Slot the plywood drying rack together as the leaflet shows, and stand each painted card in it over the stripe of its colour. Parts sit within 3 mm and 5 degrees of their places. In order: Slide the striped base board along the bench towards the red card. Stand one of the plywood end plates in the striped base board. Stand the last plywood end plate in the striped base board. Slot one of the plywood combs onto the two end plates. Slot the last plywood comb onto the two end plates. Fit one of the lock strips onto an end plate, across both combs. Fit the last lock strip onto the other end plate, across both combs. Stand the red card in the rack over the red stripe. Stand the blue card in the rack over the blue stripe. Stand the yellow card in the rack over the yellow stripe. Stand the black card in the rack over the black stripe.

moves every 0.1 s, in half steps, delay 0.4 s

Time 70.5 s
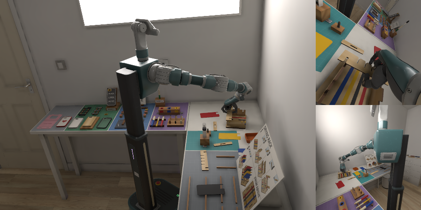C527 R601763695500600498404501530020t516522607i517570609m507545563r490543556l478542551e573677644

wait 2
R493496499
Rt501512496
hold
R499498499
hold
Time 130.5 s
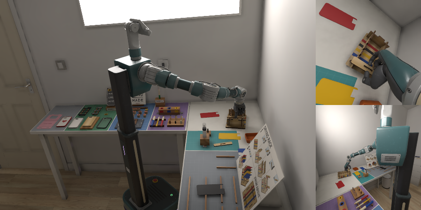C527 R608762675487593466529536589010t519529607i519563608m507545563r490543556l478542551e553677618

R496498499
hold
hold
hold
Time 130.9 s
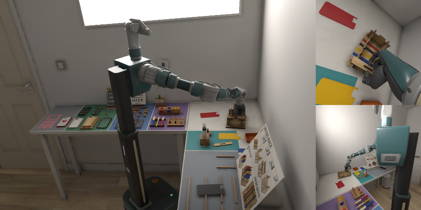C527 R608763674487593466529536589010t519529607i519563608m507545563r490543556l478542551e553677618

hold
R496498499501500499500
R496498496508500497500
R494498495513500495500
R494498495517500494500
R496500496521500492500
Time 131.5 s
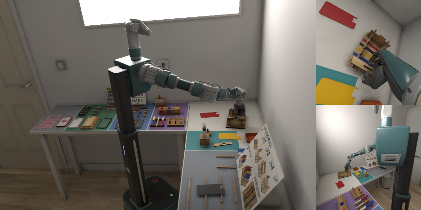C527 R608763674487593466529536589010t519529607i519563608m507545563r490543556l478542551e553677618

R496500499524500492500
R496500499524500492500
R497502500524500492500
R499502499521500492500
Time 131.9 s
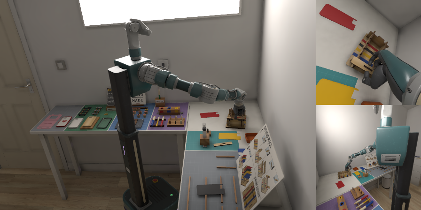C527 R607763673490596473530528591010t519529607i519563608m507545563r490543556l478542551e551677613

R497504500515500495500
R497504500508500497500
R499504501504500498500
R497502503
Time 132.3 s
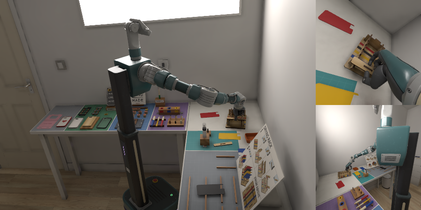C527 R607764674495599490531511594010t519529607i519563608m507545563r490543556l478542551e548679607

hold
R497500500
hold
hold
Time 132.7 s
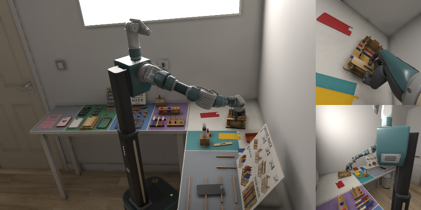C527 R608765674498600497531503595010t519529607i519563608m507545563r490543556l478542551e546680605

hold
Rt500507497i500492497
Rt500499500i500499500
Ri500501500
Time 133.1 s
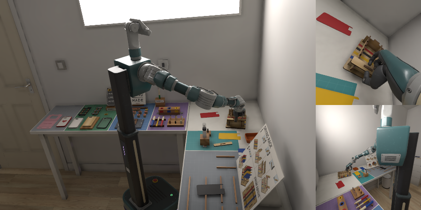C527 R608766674498600498531503595010t519529607i519563608m507545563r490543556l478542551e546681605

Rt500498500i500502500
Rt500497500i500503500
Rt500497500i500503500
Rt499497500i499505500m500499504r500500503l501498502
Ri499504499m500498507r500499504l500499502
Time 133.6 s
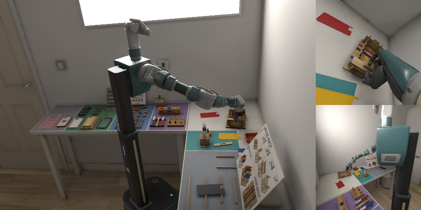C527 R608766674498600498531503595011t519528607i519563608m507545563r490543556l478542551e546681605

Ri499502499m500498507r500498507l501498506
Rt499500499m500500506l500499504
R497490500i499500500m500501505r500501503
R497480500r500500502l500500502
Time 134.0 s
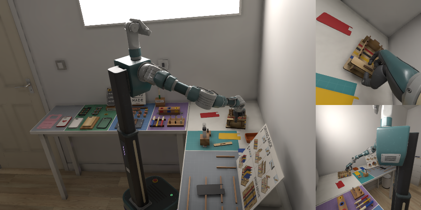C527 R608766674498600498531503595016t519525607i519567608m507544564r490543556l478541551e546681605

R497470500r500500502
R494468500
R494474500l500500502
R496486502r500499501
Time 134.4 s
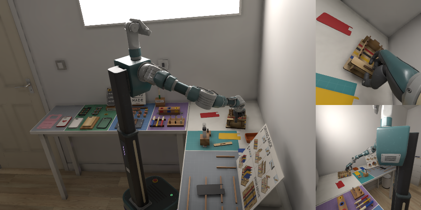C527 R608766674497600498531503595017t517524606i518569607m507543572r490541563l478540557e546680605

hold
hold
R497498500
hold
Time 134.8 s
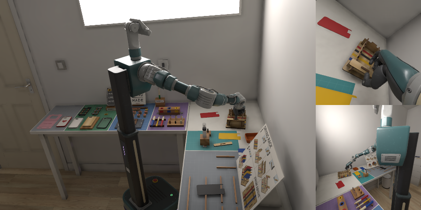C527 R607760674498600498531503595017t517524606i517570608m507544574r490541565l478539558e546678603

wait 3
R494482497500498500500t500498500i500502500
R490470488500496500500
R472482460500490500500
R451508432499484499500
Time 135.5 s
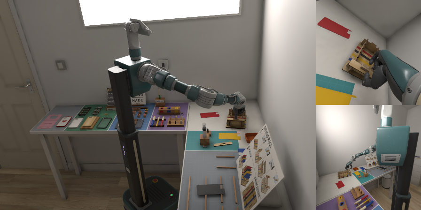C527 R607760674498600498531503595017t517524606i517570608m507544574r490540566l478539560e546677603

R442522416501482499500
R439526413501480499500e467476447
R439528413500480500500e469476454
R441528414500478500500e475472463
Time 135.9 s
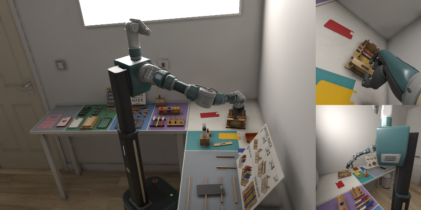C527 R604757669497600497526503596020t517522606i517571608m507544574r490540566l478539560e545675599

R441528414500478500500e476474467
R442528413500480500500
R439528413499480499500
R444528417499480499500
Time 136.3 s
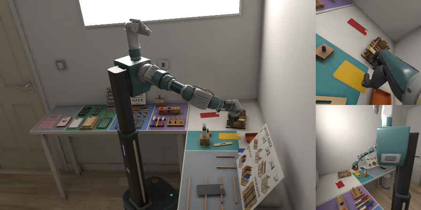C527 R592762651499600498513503599020t517522606i517572608m507544574r490540566l478539560e538670588

R456532439500484500500
R473536464500490500500
R488524486
R496510496
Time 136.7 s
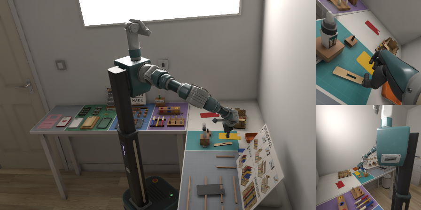C527 R580768633500600498498502600020t517522606i517572608m507544574r490540566l478539560e533664581

hold
hold
hold
hold
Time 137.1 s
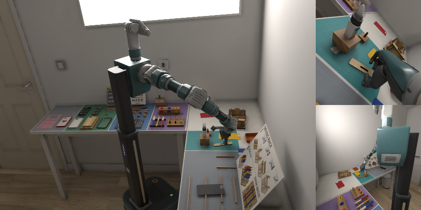C527 R576774625500600498492502600020t517522606i517572608m507544574r490540566l478539560e531664580

hold
R496508504
R495520506
R495530506503500500500
R496532504
R496524504
R497512503
